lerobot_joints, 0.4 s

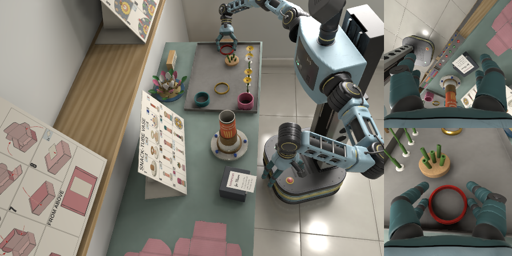R joints 34 82 -75 46 -18 90 137, 333 -533 31, 23 78 -59, 96 -29 0, 67, tips 18 -42 131, 19 41 131, -19 47 131, -19 -48 131. L joints 115 88 -88 108 -80 115 39, 368 429 297, 0 0 -100, 96 28 0, 112, tips 19 66 131, 19 -66 131, -19 -66 131, -19 66 131. Torso joints 658. Base. Camera 643 913 1362, 0 -58 -81, -97 20 -14
{"right_j1.pos": 34.4, "right_j2.pos": 81.8, "right_j3.pos": -75.5, "right_j4.pos": 46.0, "right_j5.pos": -18.2, "right_j6.pos": 89.9, "right_j7.pos": 137.4, "right_grip.pos": 60, "right_thumb_x.pos": 18.5, "right_thumb_y.pos": -41.9, "right_thumb_z.pos": 131.0, "right_index_x.pos": 18.6, "right_index_y.pos": 41.4, "right_index_z.pos": 131.1, "right_middle_x.pos": -18.6, "right_middle_y.pos": 47.2, "right_middle_z.pos": 130.6, "right_ring_x.pos": -18.6, "right_ring_y.pos": -48.3, "right_ring_z.pos": 130.5, "left_j1.pos": 115.3, "left_j2.pos": 87.7, "left_j3.pos": -88.3, "left_j4.pos": 108.2, "left_j5.pos": -79.9, "left_j6.pos": 115.3, "left_j7.pos": 38.9, "left_grip.pos": 100, "left_thumb_x.pos": 18.6, "left_thumb_y.pos": 66.1, "left_thumb_z.pos": 131.0, "left_index_x.pos": 18.6, "left_index_y.pos": -66.1, "left_index_z.pos": 131.0, "left_middle_x.pos": -18.6, "left_middle_y.pos": -66.1, "left_middle_z.pos": 131.0, "left_ring_x.pos": -18.6, "left_ring_y.pos": 66.1, "left_ring_z.pos": 131.0, "t1.pos": 657.7, "forward.pos": 0.0, "left.pos": 0.0, "turn_left.pos": 0.0}

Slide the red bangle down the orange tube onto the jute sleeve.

{"right_j1.pos": 35.4, "right_j2.pos": 87.1, "right_j3.pos": -74.5, "right_j4.pos": 52.6, "right_j5.pos": -18.5, "right_j6.pos": 88.9, "right_j7.pos": 140.0, "right_grip.pos": 62, "right_thumb_x.pos": 18.5, "right_thumb_y.pos": -42.5, "right_thumb_z.pos": 130.9, "right_index_x.pos": 18.6, "right_index_y.pos": 42.8, "right_index_z.pos": 131.1, "right_middle_x.pos": -18.6, "right_middle_y.pos": 35.7, "right_middle_z.pos": 130.5, "right_ring_x.pos": -18.6, "right_ring_y.pos": -33.3, "right_ring_z.pos": 130.4, "left_j1.pos": 115.4, "left_j2.pos": 87.8, "left_j3.pos": -88.2, "left_j4.pos": 108.3, "left_j5.pos": -79.9, "left_j6.pos": 115.3, "left_j7.pos": 38.8, "left_grip.pos": 100, "left_thumb_x.pos": 18.6, "left_thumb_y.pos": 66.1, "left_thumb_z.pos": 131.0, "left_index_x.pos": 18.6, "left_index_y.pos": -66.1, "left_index_z.pos": 131.0, "left_middle_x.pos": -18.6, "left_middle_y.pos": -66.1, "left_middle_z.pos": 131.0, "left_ring_x.pos": -18.6, "left_ring_y.pos": 66.1, "left_ring_z.pos": 131.0, "t1.pos": 657.7, "forward.pos": 0.1, "left.pos": 0.2, "turn_left.pos": 0.0}
